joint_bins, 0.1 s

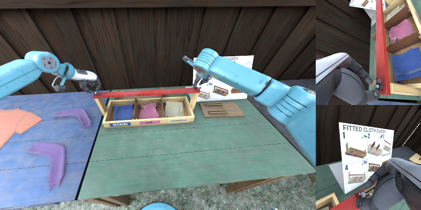R joints 82 36 -71 86 36 -96 110, 637 -271 1015, 26 13 -96, 47 -88 1, 17, tips 16 24 125, 15 69 125, 6 44 74. L joints 89 47 -79 75 89 -55 -34, 640 282 1015, 22 16 -96, -59 81 0, 8, tips 17 -31 123, 16 -64 125, 7 -44 70. Torso joints 317. Base. Head -5 45. Camera 146 -7 1375, 70 -6 -71, -9 -100 0

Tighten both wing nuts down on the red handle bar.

132 133 128 124 144 146 83 43 128 128 128 128 128 128 128 128 128 127 126 132 132 105 118 181 36 127 129 128 128 128 129 128 128 128 128 128 128 128 128 128
